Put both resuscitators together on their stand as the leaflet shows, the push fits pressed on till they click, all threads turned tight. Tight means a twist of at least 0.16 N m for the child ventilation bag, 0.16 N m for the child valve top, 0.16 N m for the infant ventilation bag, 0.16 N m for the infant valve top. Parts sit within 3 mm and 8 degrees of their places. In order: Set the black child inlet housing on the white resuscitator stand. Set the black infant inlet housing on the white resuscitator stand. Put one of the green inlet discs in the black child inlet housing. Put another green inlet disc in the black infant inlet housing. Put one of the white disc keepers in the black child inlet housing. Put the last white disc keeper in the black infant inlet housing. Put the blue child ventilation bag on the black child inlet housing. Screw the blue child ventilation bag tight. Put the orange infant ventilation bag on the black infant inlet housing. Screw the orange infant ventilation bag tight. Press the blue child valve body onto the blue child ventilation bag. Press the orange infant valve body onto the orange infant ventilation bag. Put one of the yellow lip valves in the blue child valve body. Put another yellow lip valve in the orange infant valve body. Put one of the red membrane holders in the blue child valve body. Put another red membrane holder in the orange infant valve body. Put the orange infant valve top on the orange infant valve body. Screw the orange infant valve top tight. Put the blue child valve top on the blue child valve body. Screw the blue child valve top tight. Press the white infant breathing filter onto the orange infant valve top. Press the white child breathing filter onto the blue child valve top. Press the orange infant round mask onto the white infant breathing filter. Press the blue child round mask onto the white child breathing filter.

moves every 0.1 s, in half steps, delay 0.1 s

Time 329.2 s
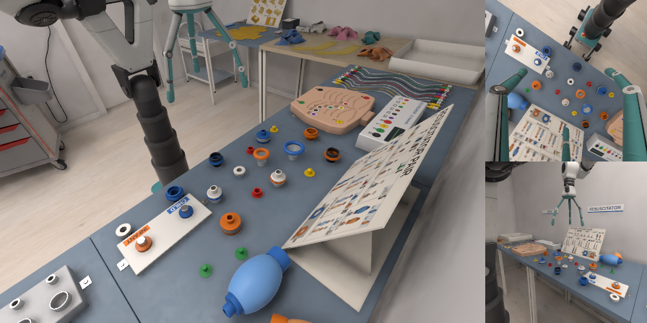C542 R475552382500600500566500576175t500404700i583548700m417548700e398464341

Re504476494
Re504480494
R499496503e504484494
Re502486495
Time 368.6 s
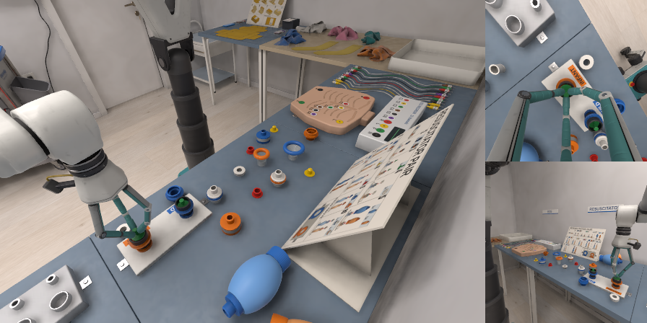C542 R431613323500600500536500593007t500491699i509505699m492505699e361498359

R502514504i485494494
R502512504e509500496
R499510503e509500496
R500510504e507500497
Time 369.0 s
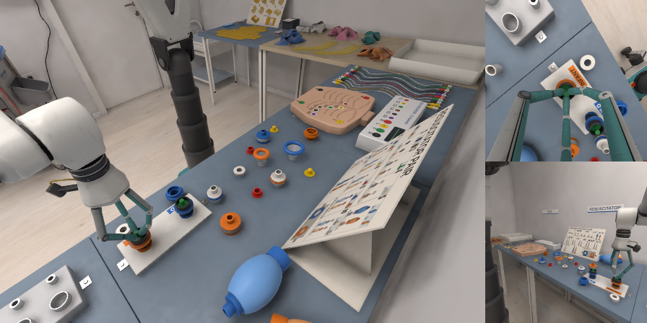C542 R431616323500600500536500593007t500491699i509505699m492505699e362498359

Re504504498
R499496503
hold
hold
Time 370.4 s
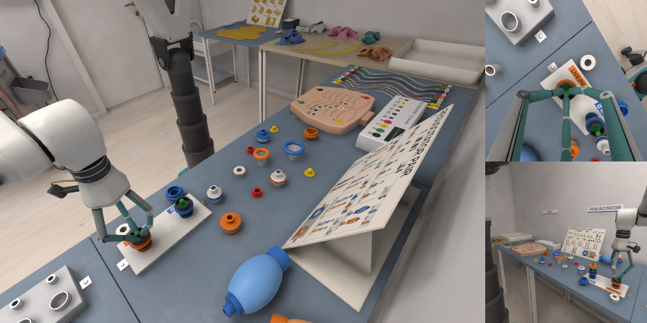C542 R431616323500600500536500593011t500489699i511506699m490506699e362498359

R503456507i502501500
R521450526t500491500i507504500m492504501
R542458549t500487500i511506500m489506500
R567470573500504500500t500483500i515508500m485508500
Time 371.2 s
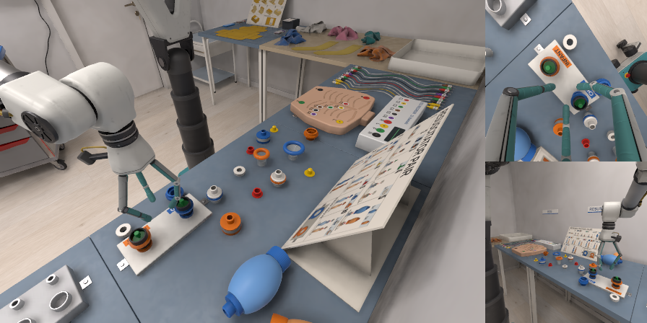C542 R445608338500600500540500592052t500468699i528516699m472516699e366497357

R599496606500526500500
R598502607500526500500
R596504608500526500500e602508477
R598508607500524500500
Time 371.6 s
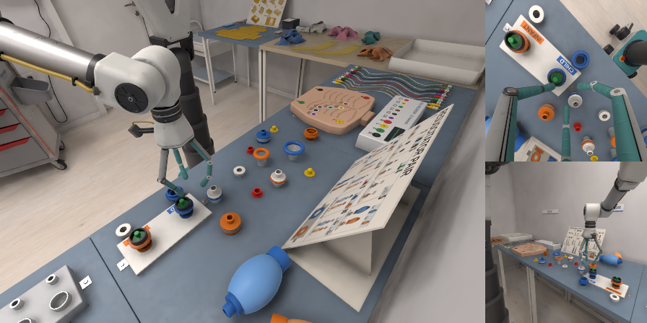C542 R461607355500600499552501585053t500467699i529516699m471516699e381497352

R598512607502522499500
R596522603502518499500
R590534600502512499500e617530501
R578550588
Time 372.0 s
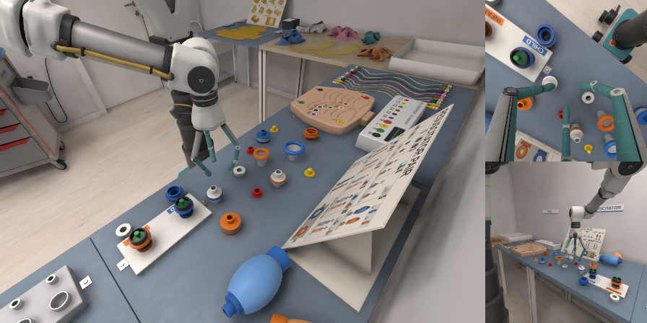C542 R478610373500600500563500578053t500467699i529516699m471516699e401500349

R564564572
R539566546
R521560526499500498500
R507538510
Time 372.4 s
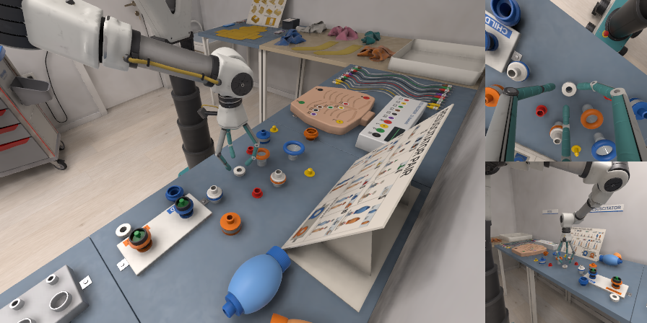C542 R489620386500600500565500576053t500467699i529516699m471516699e419506351

hold
R501504502
hold
hold
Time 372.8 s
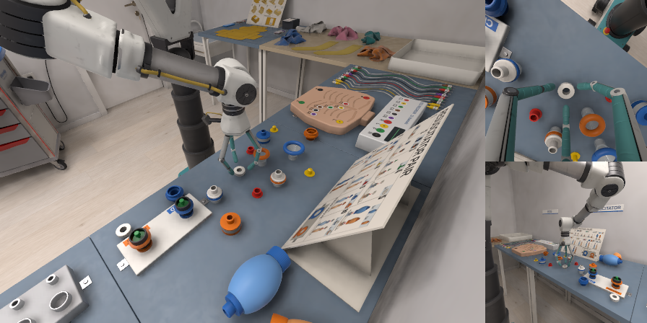C542 R490625386500600500565500576053t500467699i529516699m471516699e421509352

hold
hold
R499508503t500502500i498499500m502499500
R497520503t500503499i496498499m504498499
R497524503t500507499i490494498m509495498
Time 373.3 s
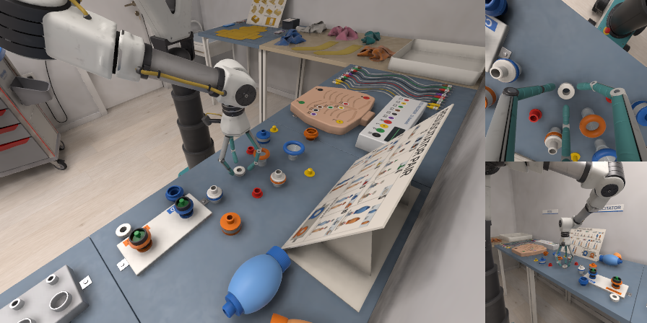C542 R490626386500600500565500576051t500468699i528516699m472516699e421510352

R499518503t500503500i497498500m502499500
R501508502t500503501i498499501m502499501
Rt500502501i498499501m501499501
Rt500504501m503498501
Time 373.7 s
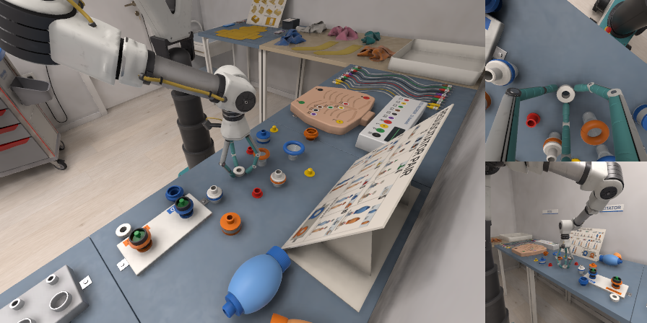C542 R490629387500600500565500576040t500473699i523513699m477514699e421512353

Rt500504500i496498500m503498500
Rt500501500i500501500m504498500
Rt500504499i495497499m505497499
Rt500509497i489493496m511494496
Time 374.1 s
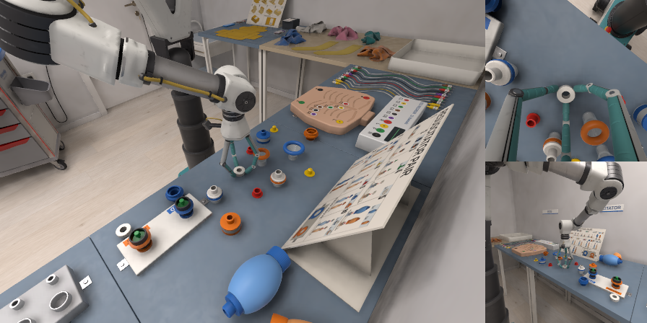C542 R490629387500600500565500576036t500475700i521512700m479512700e421512353

R499496503t500511496i486491495m512493495
R497478499t500508498i489493497m510494497
R490456493t500508498m510494497e479474492
R472438473i489493496e452460487
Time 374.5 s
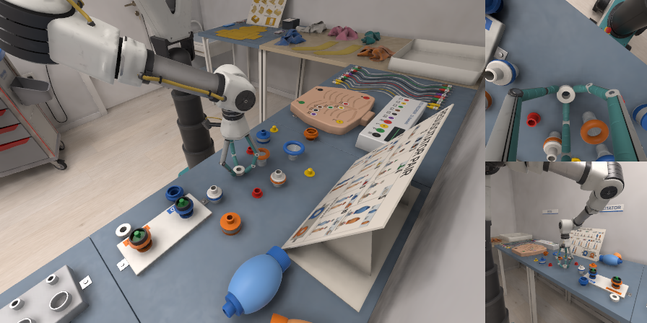C542 R490628386500600500565500576033t500477699i520511699m480512699e421511353

R451432452i488493496m511494497e422450483
R431436431t500509498
R418442419i488492496m512494497
R413450410
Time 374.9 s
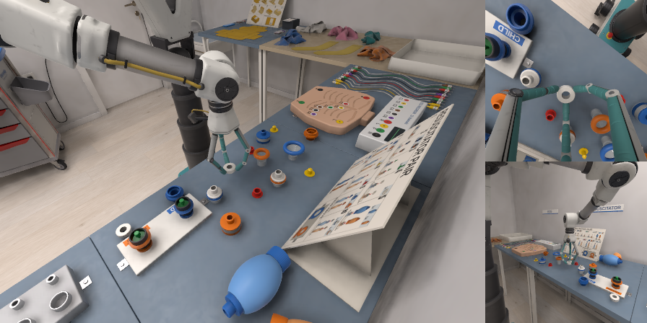C542 R482617377501600500565500576033t500477699i519512699m479512699e410504350

R411456407m513493496
R408462406t500510498i487492496
R409466408e388476519
R414474414t500510497i487491495m514493496
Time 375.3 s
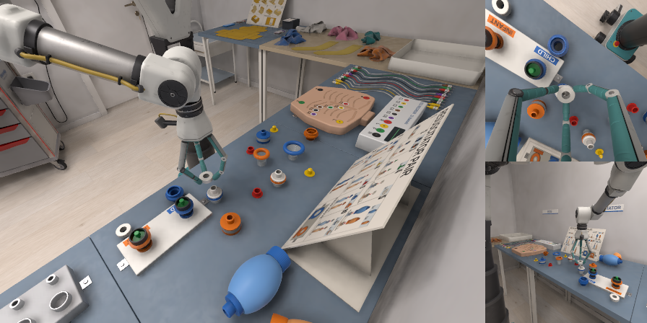C542 R466610361501600500565500576033t500477699i519511699m480512699e389499350

R426484424i486491495
R445502444t500511497
R464516464m514492495
R482518484i485490495m515492495
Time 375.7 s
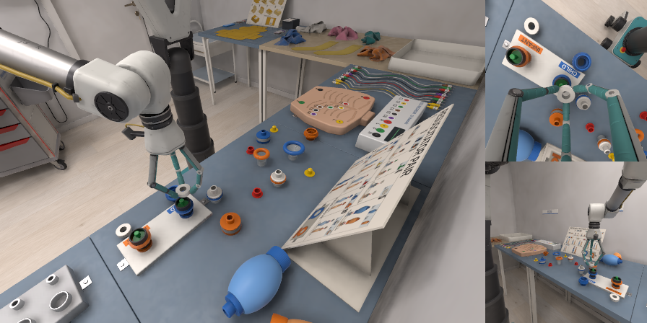C542 R455608348501600500565500576033t500477699i519511699m480512699e375497354

hold
R498502501
hold
hold
R502500504
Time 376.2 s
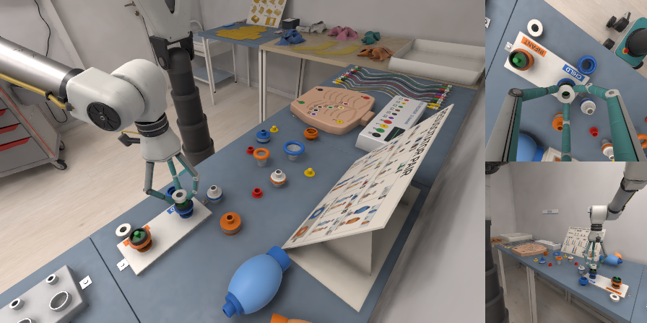C542 R453611347500600500565500576033t500477699i519511699m480512699e374498354

R502502504
R502504504
R500508504
R500510504
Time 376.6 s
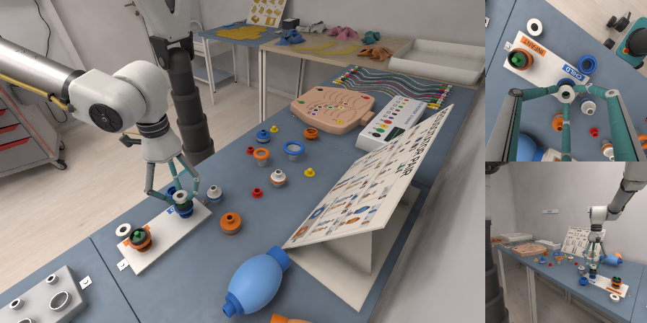C542 R453611347500600500565500576033t500477699i519511699m480512699e374498354

R500512504
R500512504
R499512503
R499512503
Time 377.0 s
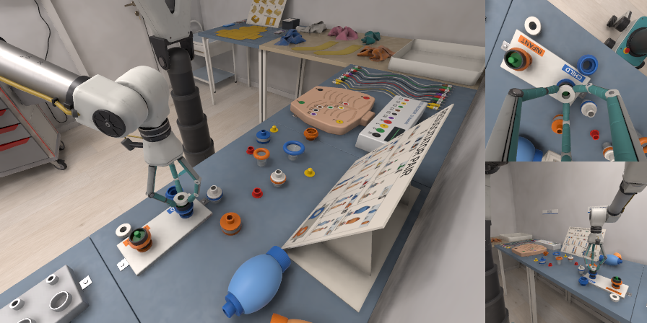C542 R453614347500600500565500576033t500477699i519511699m480512699e375499354

R501512502
R502512504
R502512504
R499498503
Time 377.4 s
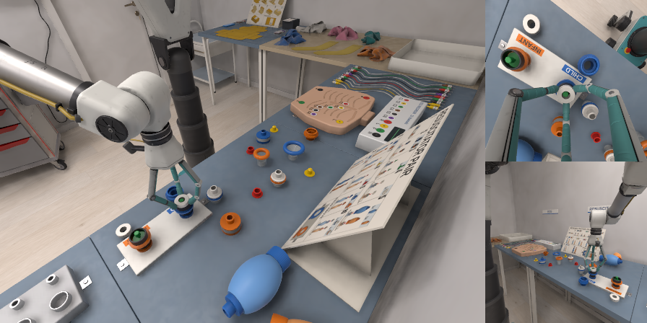C542 R453616347500600500565500576033t500477699i520511699m480512699e376499353

R499496503
Ri484492495m514492496
hold
hold
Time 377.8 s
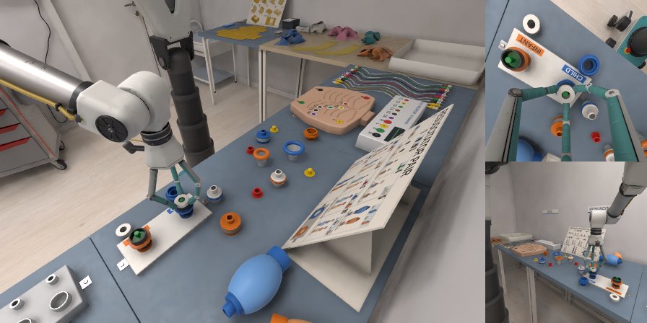C542 R453616347500600500565500576033t500477699i519511699m480512699e376499353

hold
R502498504500502500500t500510498i486491496m514493496
Rt500504499i494496498m506497498
Rt500499500i500501500m499500500
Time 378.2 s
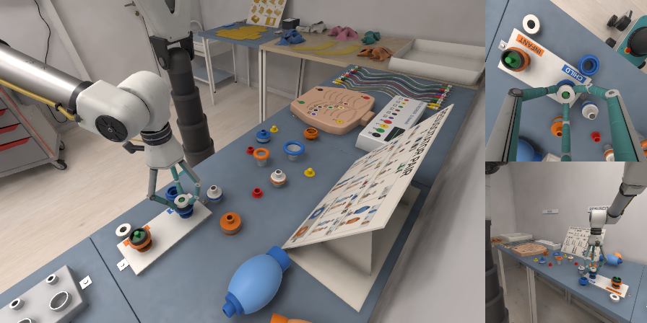C542 R453616347500600500565500576033t500477699i519511699m480511699e376499353

R499498503i501501500m499501500
Rt500499500i501501500m499501500
Rt500498500i502501500m498501500
Rt500497500i503502500m497502500
R502494504m498501500
R500478504t500494500i507504500m494503500
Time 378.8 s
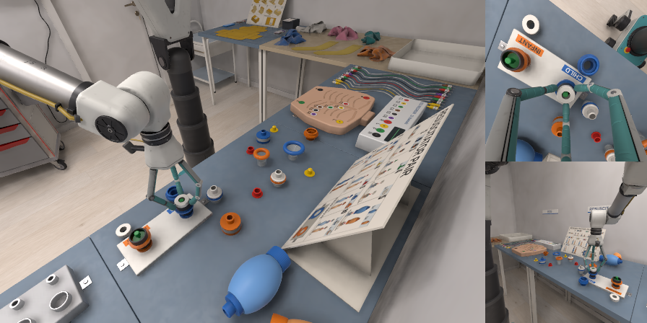C542 R453616347500600500566500575042t500473699i523514699m476514699e376499353

R496462502500498500500t500494500
R481458498
R458464491500494500500t500499500i501500500m500501500
R430480482500482500500
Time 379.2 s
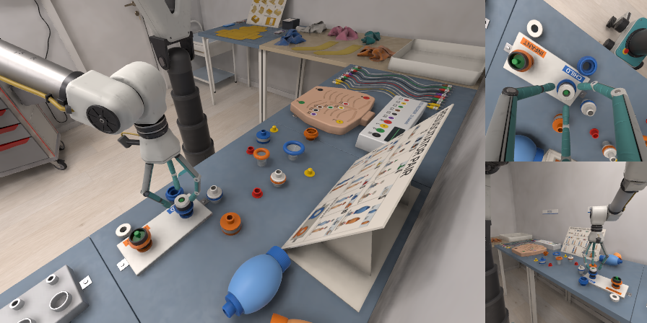C542 R452611346500600500565500576054t500467699i529517699m471516699e373498354

R408496476500468500500
R394510472500452500500
R389520470500442500500
R386526469498440501500
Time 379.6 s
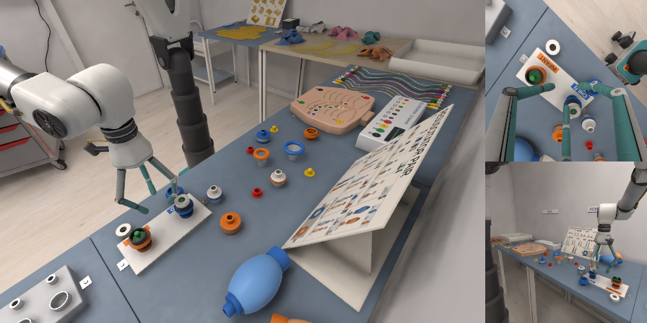C542 R437611342501600500549500587053t500467699i529517699m472517699e361497359

R387534470498444501500
R400542473498460501500
R417550477500476500500
R447552485
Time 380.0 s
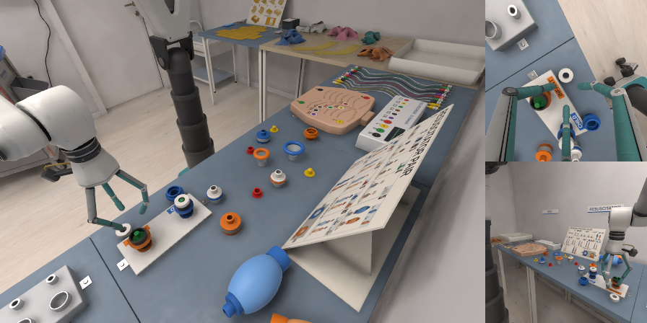C542 R419617336500600500521500598053t500467699i529517699m472517699e349497366

R471548494
R488532499498500501500
hold
hold
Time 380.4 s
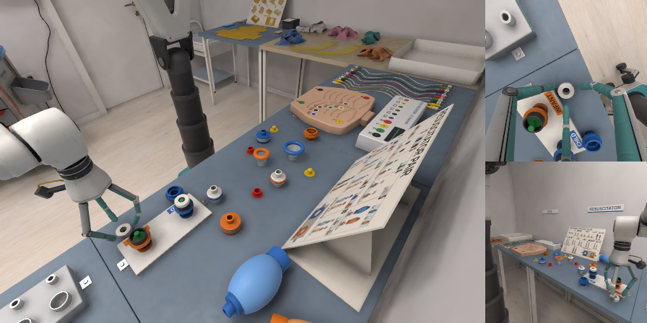C542 R413625334500600500519500598053t500467699i529517699m472517699e349498366

hold
hold
R502508504t500502500i498499500m501499500
R502518504t500503500i496498500m503498500
R500522504t500507499i490494498m509494498
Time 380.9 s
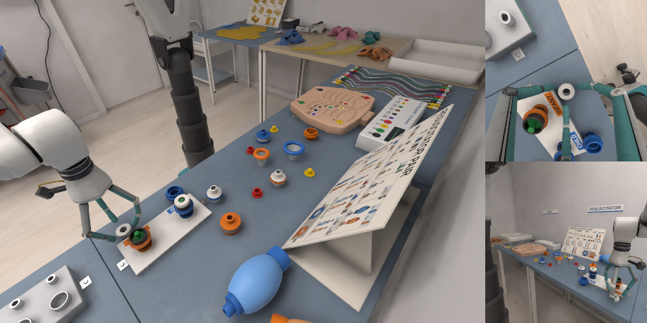C542 R413625334500600500519500598053t500467699i529516699m472517699e349498366

R500518504t500503500i497498500m503498500
Rt500504501i497498501m503498501
Rt500503501i498499501m502499501
Rt500504500i496498500
